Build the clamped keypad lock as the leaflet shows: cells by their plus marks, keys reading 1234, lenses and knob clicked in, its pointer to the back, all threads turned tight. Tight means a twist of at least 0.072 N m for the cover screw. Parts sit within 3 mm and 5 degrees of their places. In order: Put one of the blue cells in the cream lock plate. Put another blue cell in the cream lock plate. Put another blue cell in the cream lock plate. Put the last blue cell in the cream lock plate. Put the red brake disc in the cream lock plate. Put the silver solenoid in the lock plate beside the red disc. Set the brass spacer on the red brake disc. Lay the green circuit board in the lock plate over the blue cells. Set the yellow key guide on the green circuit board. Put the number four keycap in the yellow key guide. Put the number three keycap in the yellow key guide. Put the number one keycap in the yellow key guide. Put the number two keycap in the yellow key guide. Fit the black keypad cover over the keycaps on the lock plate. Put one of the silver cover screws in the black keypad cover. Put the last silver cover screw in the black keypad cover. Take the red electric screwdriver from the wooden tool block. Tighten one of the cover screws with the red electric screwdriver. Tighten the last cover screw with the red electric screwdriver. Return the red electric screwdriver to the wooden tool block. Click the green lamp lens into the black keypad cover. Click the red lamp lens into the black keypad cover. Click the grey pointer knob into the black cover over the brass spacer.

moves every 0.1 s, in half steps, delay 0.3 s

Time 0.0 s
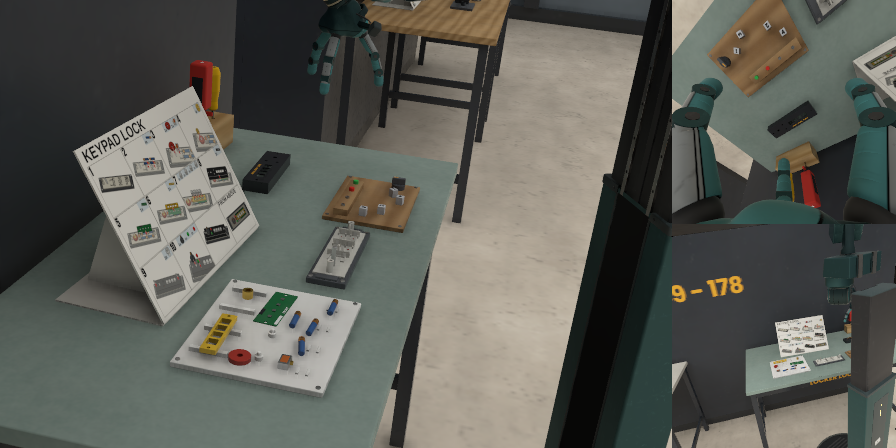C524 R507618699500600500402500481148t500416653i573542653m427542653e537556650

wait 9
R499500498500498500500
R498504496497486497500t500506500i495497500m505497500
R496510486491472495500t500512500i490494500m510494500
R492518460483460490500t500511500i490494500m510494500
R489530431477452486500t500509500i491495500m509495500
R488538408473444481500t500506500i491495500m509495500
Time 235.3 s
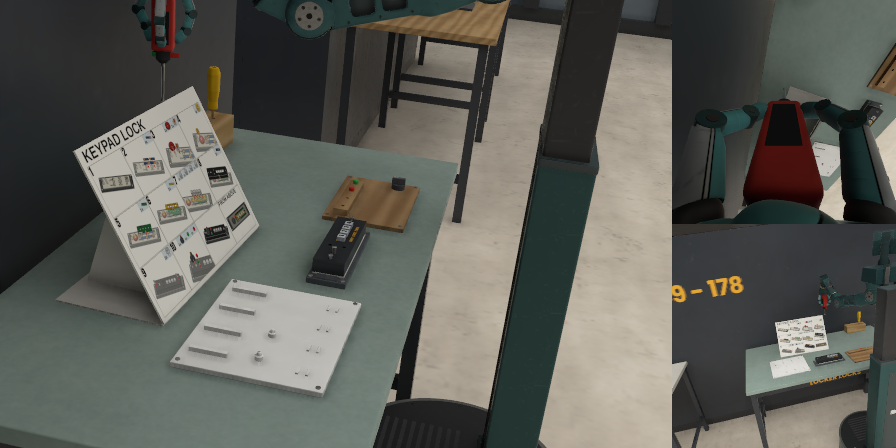C524 R420602685500600500589500455041t500470651i526515651m477513650e490582678

Ri462473471
Ri462473471
Ri462473471m532482480
Ri462473470 B494500500
Ri462473470 B483500500
Rt501533482i462473470 B469500498
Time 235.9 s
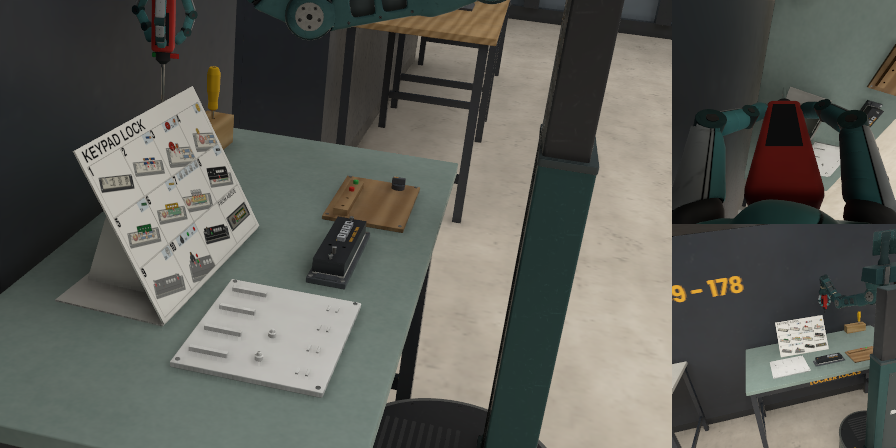C524 R420602685500600500589500455041t500470651i526515651m477513651e490582678

Ri462473471 B458500496
Ri462473470 B449501496
Ri462473470 B441501497
Ri462473470m531482481 B436501498
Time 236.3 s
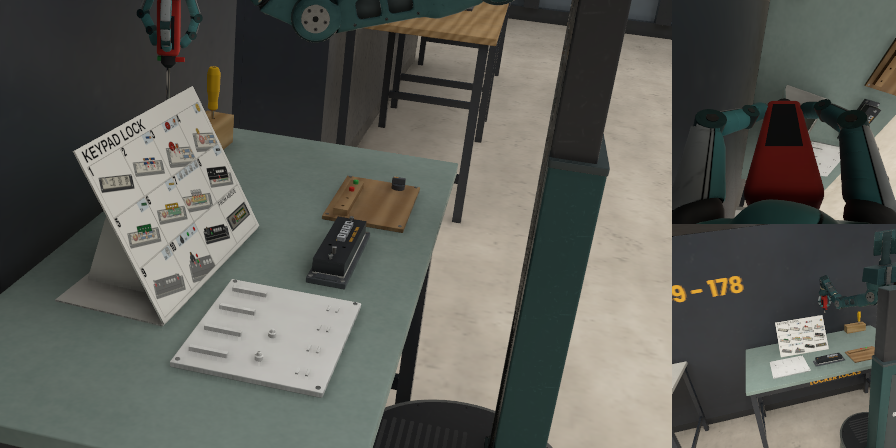C524 R425603683501600500590499455041t500470651i526515651m477513651e497582676

Ri462473470 B434500500
R501498499i462473470 B434500500
Ri462473470 B437500500
Rt501533482i462472470 B442500499
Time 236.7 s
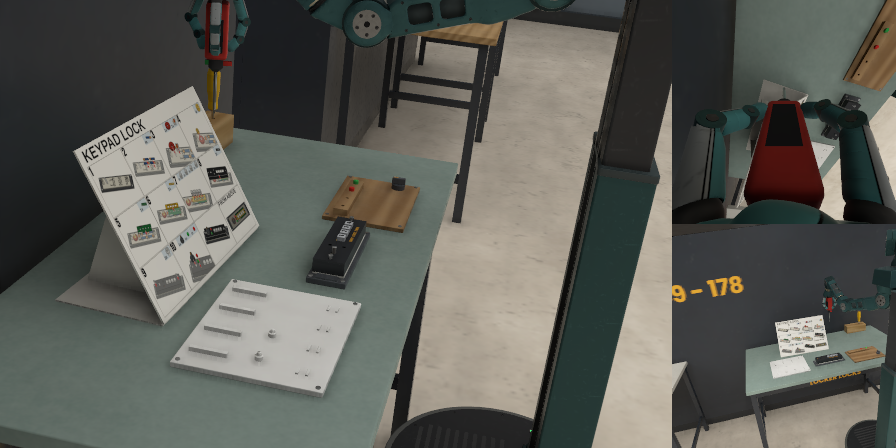C524 R450602679500600500589500455041t500470651i526515651m477513651e520582672

Rt501533482i462472470 B450500500
Rt501533482i462472470 B460500500
Rt501533482i462472470 B471500500
Rt501533482i462472470 B483500500
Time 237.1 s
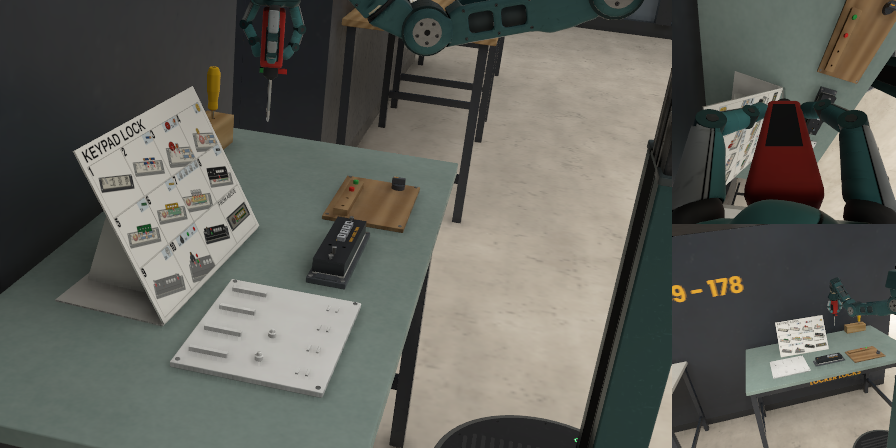C524 R477602673500600500589500455041t500470651i526515651m477513651e546582666

R494502500499500499500t501533482i462472470m530482482
Rt501533482i462472470
Rt501533482i462472470
Rt501533482i462472470
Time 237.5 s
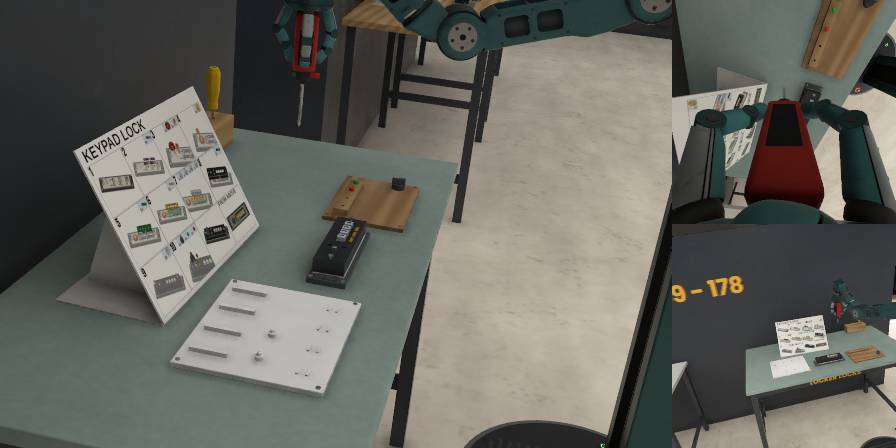C524 R490602670500600500589500455041t500470651i526515651m477513651e559582663

Rt501533482i462472470
Rt501533482i462472470
Ri462472469
R499498501i462472469
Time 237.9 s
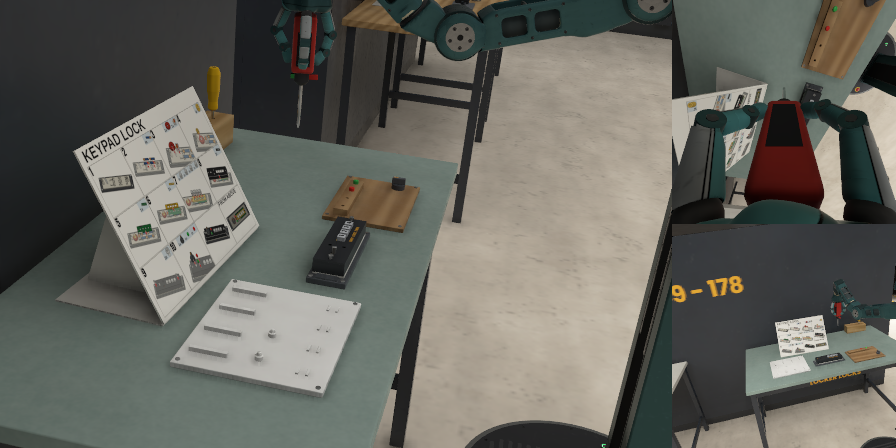C524 R489603670500600499589499455041t500470651i526515651m477513651e559582663

Ri462472469
Ri462472469
Ri462472469
R504498493i462472469
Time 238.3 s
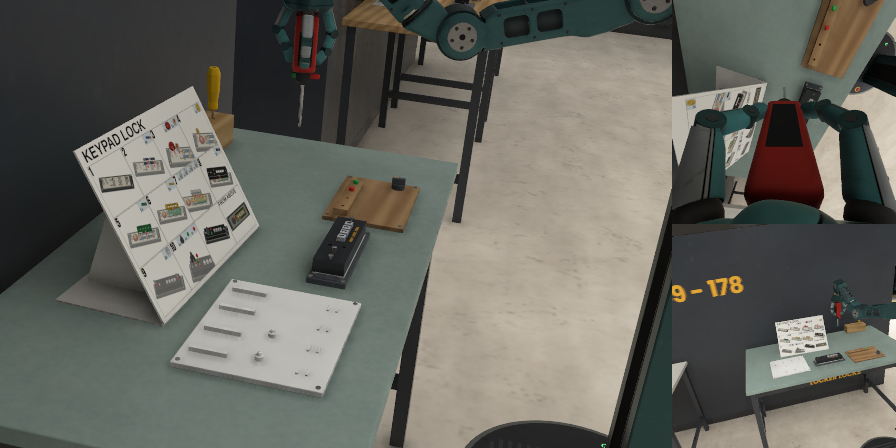C524 R489602670500600499589500455041t500470651i526515651m477513651e559582663

R507504484500498500500t501533481i462472469
R513518460500494500500i462472469m530483483
R521530434500492500500i462471469
R528540410500488500500t501533482i462471469
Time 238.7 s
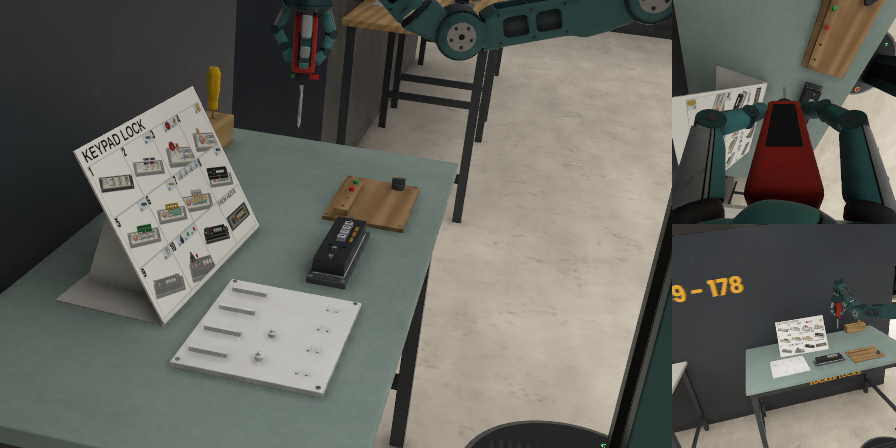C524 R489602670500600499589500455041t500470651i526515651m477513651e559582663

R533544396501486501500i462471469
R534546392501486501500i462471469
R534548392501486499500t501533482i462471468
R534548395501484499500t501532482i462471468
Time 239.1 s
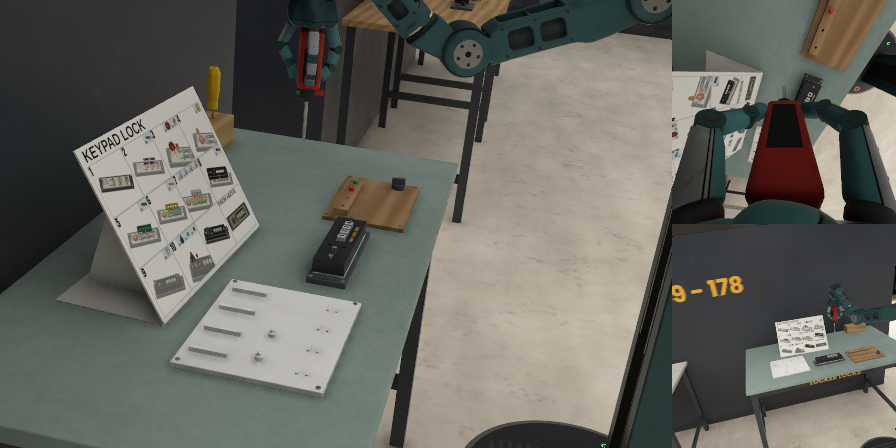C524 R493609657500600499592500460041t500471651i526515651m477513651e562590656

R534548395500484500500i462471469
R534548395500484500500i462471469
R533548396499486499500t501533482i462471469m529483483
R528540413500488500500t501533482i462471469
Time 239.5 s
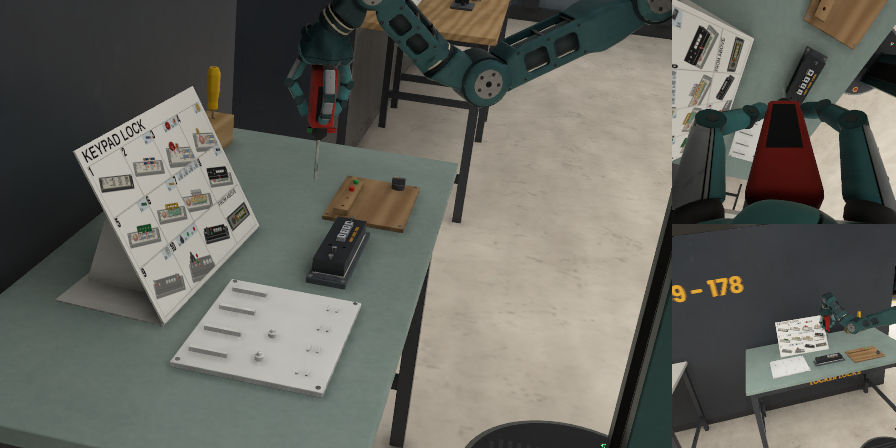C524 R500619634500600501596500470041t500470651i526515651m477513651e569599643

R520532436499490501500t501533482i462471469
R512532464t501533482i462471468
R507534487t501533482i462471468
R501522499t501533482i462471469
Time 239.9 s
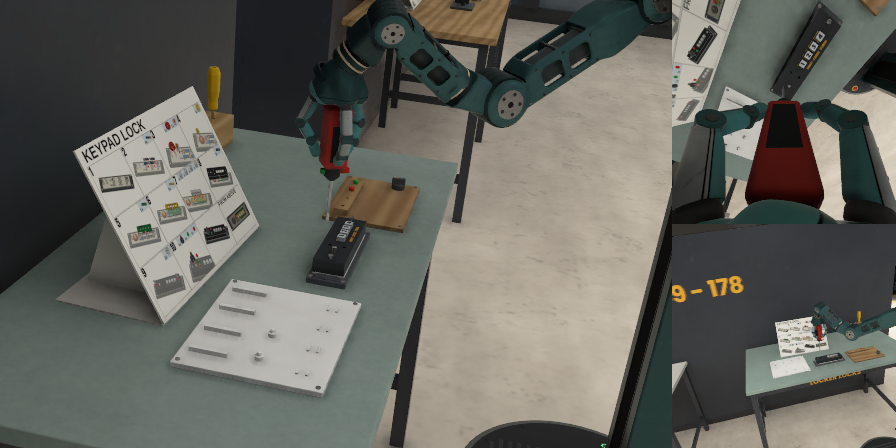C524 R506629613500600501598500481041t500470651i526515651m477513651e576604634

Rt501533482i462471469
Rt501533482i462471469
Rt501533482i462471468
Rt501533482i462471468
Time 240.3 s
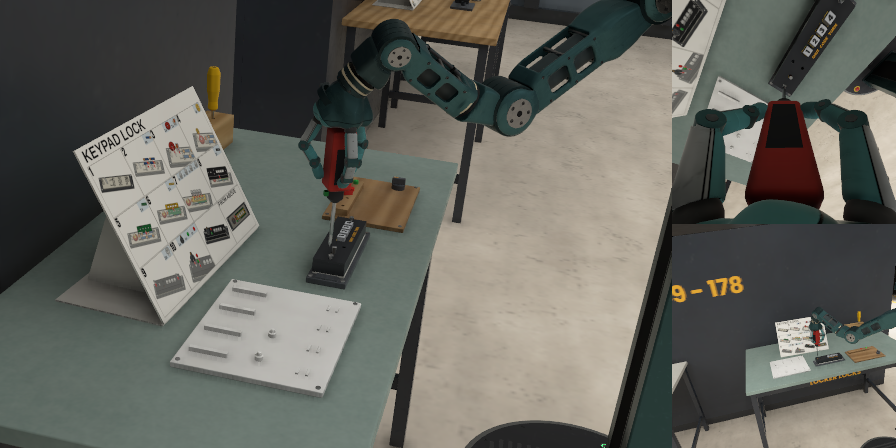C524 R508636608500600501599500483041t500470651i526515651m477513651e579606632

Rt501533482i462471468
Rt501533482i462471469
Rt501533482i463471469
Rt501533482i462471468
Rt501533482i462471468m528484483
R503498500t501533482i462471468
R503502500i463471469
R504506498t501533482i463471469m528484484
R504512498499498499500i463471469
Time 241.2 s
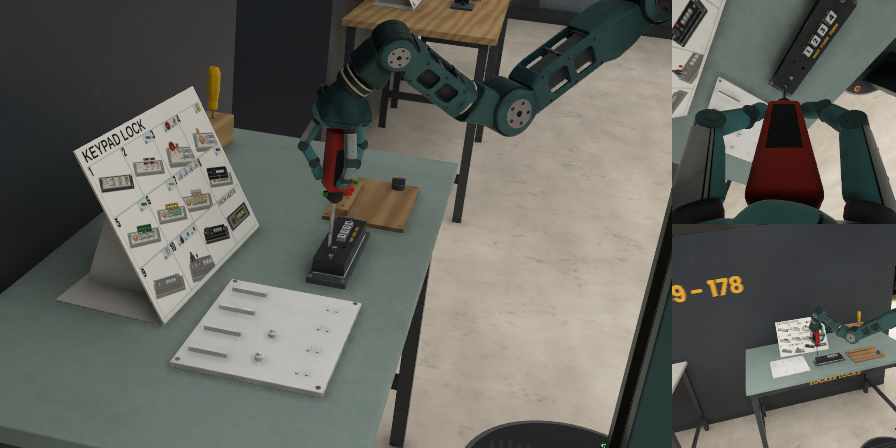C524 R508636608500600500599500483041t500470651i526515651m477513651e579606632

R503514497t501533482i462470468
R501516501499500499500t501533482i462470468
R501514501i463470469
R501510501t501532482i463471469
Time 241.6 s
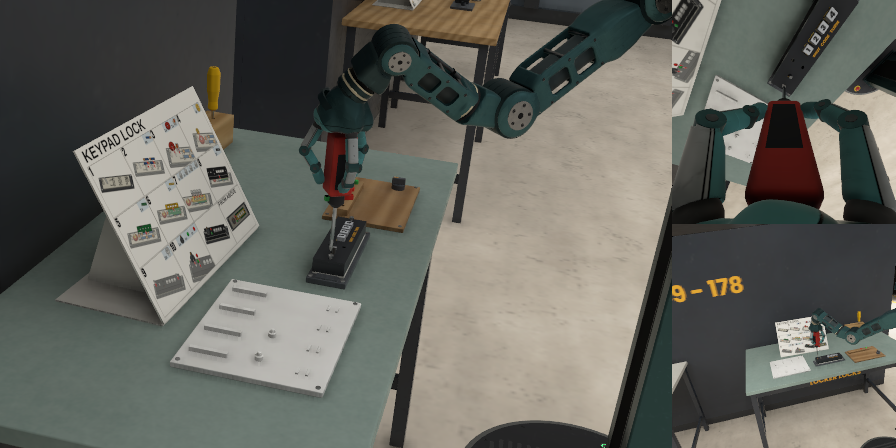C524 R509638608500600500599500484041t500470651i526515651m477513651e580607632

R501510501t501532482i463471469
Rt501532482i463471469
R500510500t501532483i464471470
Rt501532483i464471470
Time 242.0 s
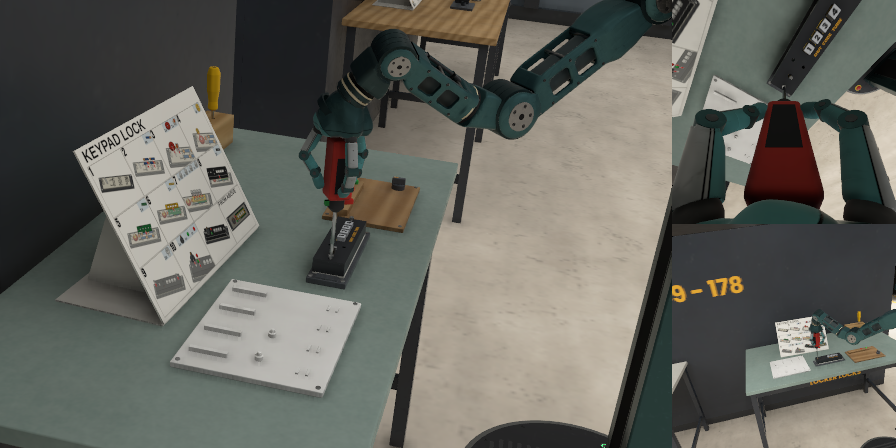C524 R509640608500600499599500483041t500470651i526515651m477513651e580608633

Rt501532483i464471471
Rt501532483i464471471
Rt501532483i464471470
Rt501533483i464470470
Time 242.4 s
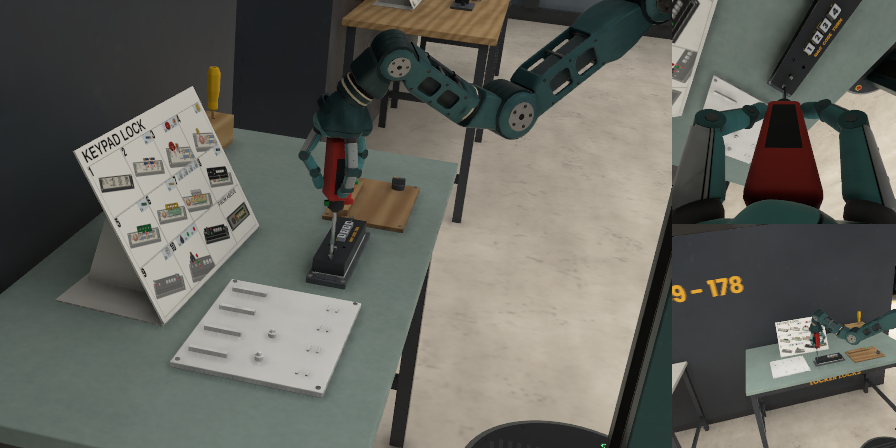C524 R509640608500600499599500483041t500470651i526515651m477513651e580608633

R501510501t501533483i464470470
Rt501532483i464471471
Rt501532483i464471471m527485485
Rt501532483i464470470
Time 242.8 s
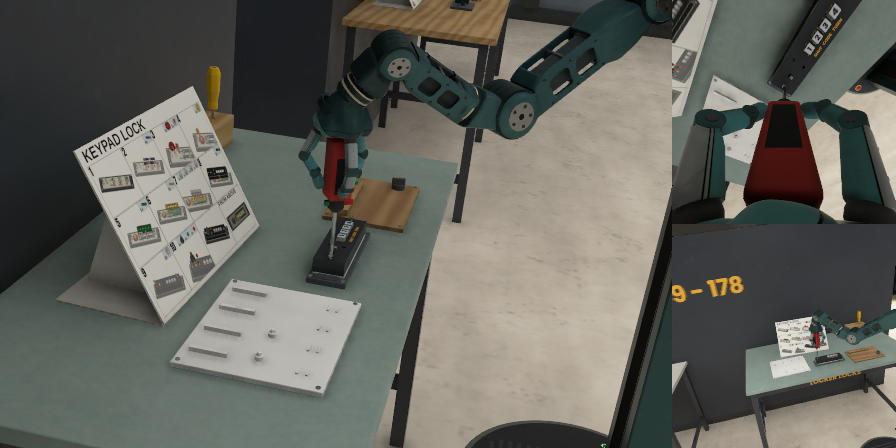C524 R509640608500600499599500483041t500470651i526515651m477513651e580608633

Rt501532483i464470470
R500510500t501532483i464470470
Rt501532483i464470470
Rt501532483i464470471
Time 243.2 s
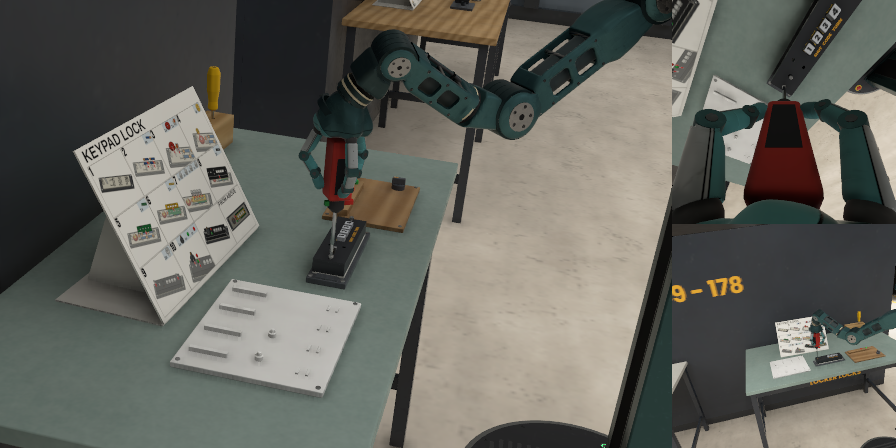C524 R509640608500600499599500483041t500470651i526515651m477513651e580608633

Rt501532483i464470470
R501510501t501532482i464470470
Rt501532482i464470470
Rt501532483i464470471
